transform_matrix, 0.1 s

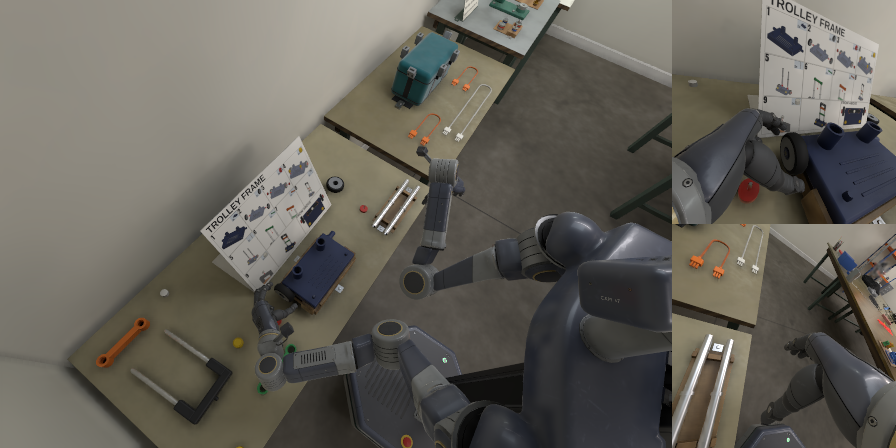R 344 -427 166, 4 2 -100, -38 -92 -3, 96, tips 15 -12 123, 21 106 124, 4 106 125, -13 107 122, -28 104 102. L 567 127 56, 4 -81 -59, -100 0 -8, 82, tips 15 2 125, 23 -95 126, 6 -95 126, -10 -42 63, -22 -40 58. Base. Camera 348 323 1016, 21 -46 -87, -82 -56 10
right matrix: 0.923 -0.382 0.040 0.344 -0.383 -0.923 0.020 -0.427 0.030 -0.034 -0.999 0.166; gripper: 0.096; thumb: 0.015 -0.012 0.123; index: 0.021 0.106 0.124; middle: 0.004 0.106 0.125; ring: -0.013 0.107 0.122; little: -0.028 0.104 0.102
left matrix: -0.070 -0.997 0.045 0.567 -0.589 0.005 -0.808 0.127 0.805 -0.083 -0.587 0.056; gripper: 0.082; thumb: 0.015 0.002 0.125; index: 0.023 -0.095 0.126; middle: 0.006 -0.095 0.126; ring: -0.010 -0.042 0.063; little: -0.022 -0.040 0.058
base: 0.000 0.000 0.000

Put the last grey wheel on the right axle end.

right matrix: 0.923 -0.382 0.041 0.344 -0.383 -0.923 0.020 -0.427 0.030 -0.034 -0.999 0.166
left matrix: -0.069 -0.997 0.045 0.566 -0.588 0.004 -0.809 0.147 0.806 -0.082 -0.586 0.070; middle: 0.006 -0.096 0.126; ring: -0.010 -0.042 0.065; little: -0.021 -0.040 0.059
